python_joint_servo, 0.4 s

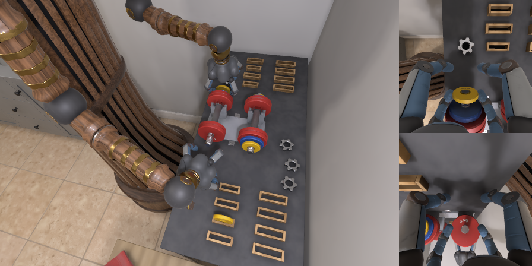R joints 0 -8 20 90 42 -97 -155, 438 -208 852, 1 67 -74, -71 53 47, 102, tips 0 -61 179, 61 0 179, 0 61 179, -61 0 179. L joints -43 -10 18 106 -11 -103 -111, 439 169 893, 0 26 -97, 71 68 19, 88, tips 0 52 179, 52 0 179, 2 -55 179, -55 2 179. Torso joints 629. Base. Camera 583 -547 1621, -21 50 -84, 96 26 -9
right.servo_j([0.007, -0.141, 0.343, 1.573, 0.736, -1.695, -2.713])
right.gripper.move(0.102)
right.move_thumb(0.000, -0.061, 0.179)
right.move_index(0.061, 0.000, 0.179)
right.move_middle(0.000, 0.061, 0.179)
right.move_ring(-0.061, 0.000, 0.179)
left.servo_j([-0.752, -0.169, 0.310, 1.851, -0.193, -1.796, -1.946])
left.gripper.move(0.088)
left.move_thumb(0.000, 0.052, 0.179)
left.move_index(0.052, 0.000, 0.179)
left.move_middle(0.002, -0.055, 0.179)
left.move_ring(-0.055, 0.002, 0.179)
torso.move(0.629)
base.move(0.000, 0.000, 0.000)

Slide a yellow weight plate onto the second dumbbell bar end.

right.gripper.move(0.103)
right.move_thumb(0.000, -0.061, 0.178)
right.move_index(0.062, 0.000, 0.179)
right.move_ring(-0.061, 0.001, 0.179)
left.servo_j([-0.754, -0.164, 0.304, 1.848, -0.192, -1.798, -1.938])
left.gripper.move(0.073)
left.move_thumb(0.000, 0.054, 0.179)
left.move_index(0.054, 0.000, 0.179)
left.move_middle(-0.018, -0.025, 0.168)
left.move_ring(-0.025, -0.018, 0.168)
